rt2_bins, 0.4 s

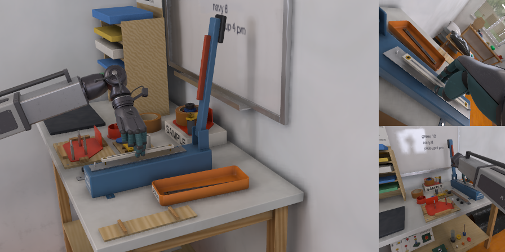R 552 -432 881, -1 0 -100, -35 -94 0, 12, tips 16 33 122, 23 61 122, 6 59 123, -8 29 64, -17 31 57. Base. Camera -313 -1432 1444, 69 63 -35, 66 -75 -4

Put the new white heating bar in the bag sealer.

0 128 128 121 128 128 128 255 128 128 128 128 128 128 128 128 128 128 128 128 128 128 128 128 128 128
